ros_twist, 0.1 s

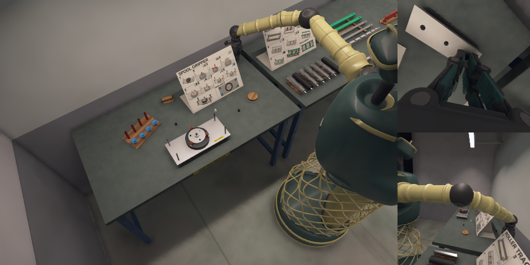R 903 -542 890, 0 -1 -100, -19 -98 1, 8. Base. Camera 266 916 2289, 34 -44 -83, -88 -47 -11

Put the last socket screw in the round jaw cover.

twist: {linear: {x: -0.001, y: 0.006, z: 0.080}, angular: {x: 0.00, y: 0.00, z: 0.00}}
gripper: {position: 0.000}
cmd_vel: {linear: {x: 0.000, y: 0.000}, angular: {z: 0.00}}
